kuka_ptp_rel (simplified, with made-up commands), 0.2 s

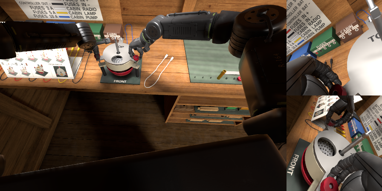R joints 93 26 -112 77 102 -35 -7, 613 -49 986, -1 -1 -100, 60 80 -2, 21, tips 10 22 104, 21 58 106, 5 55 105, -8 34 53, -18 33 48. L joints 101 25 -124 80 64 -53 85, 653 151 987, 0 1 -100, -97 -23 0, 21, tips 14 -21 104, 20 -54 105, 5 -55 105, -8 -34 54, -18 -33 49. Torso joints 792. Base. Camera 121 -11 1445, 49 -7 -87, -15 -99 0

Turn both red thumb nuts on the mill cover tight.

R: PTP_REL {A1 2.64, A2 -1.62, A3 -2.77, A4 5.11, A5 -21.57, A6 -5.03, A7 36.99}
R: GRIP(6.1)
R: SET_thumb({thumb_x 0.7, thumb_y 1.0, thumb_z -0.4})
R: SET_ring({ring_x 0.0, ring_y 0.0, ring_z -1.5})
R: SET_little({little_x 0.5, little_y 0.0, little_z -1.2})
L: PTP_REL {A1 -1.04, A2 3.52, A3 1.49, A4 -2.04, A5 12.53, A6 10.96, A7 -30.12}
L: GRIP(6.2)
L: SET_index({index_x -0.2, index_y 2.3, index_z 0.5})
L: SET_middle({middle_x 0.1, middle_y 1.9, middle_z -0.1})
L: SET_ring({ring_x 0.0, ring_y 0.0, ring_z -1.3})
L: SET_little({little_x -0.2, little_y 0.0, little_z -1.2})
SET_torso({t1 -1.2})
